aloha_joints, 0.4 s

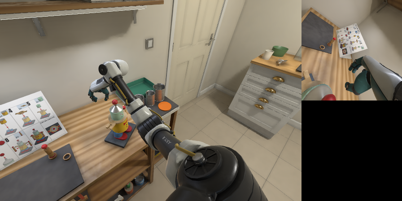R joints 45 25 81 48 -90 -46, 616 -341 1049, 20 -6 -98, 68 72 10, 37, tips 15 21 125, 24 72 125, 6 73 125, -10 40 66, -21 40 59. Torso joints 397. Base. Head -51 39. Camera 52 -71 1510, 48 -60 -64, -78 -63 1
[0.792, 0.441, 1.419, 0.834, -1.569, -0.800, 0.38, 0.015, 0.021, 0.125, 0.024, 0.072, 0.125, 0.006, 0.073, 0.125, -0.010, 0.040, 0.066, -0.021, 0.040, 0.059, 0.397, 0.000, 0.000, 0.000, -0.890, 0.682]

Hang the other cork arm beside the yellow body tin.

[0.795, 0.446, 1.407, 0.840, -1.564, -0.805, 0.38, 0.015, 0.021, 0.125, 0.024, 0.072, 0.125, 0.006, 0.072, 0.125, -0.010, 0.040, 0.066, -0.021, 0.040, 0.059, 0.397, 0.002, -0.017, 0.066, -0.889, 0.682]
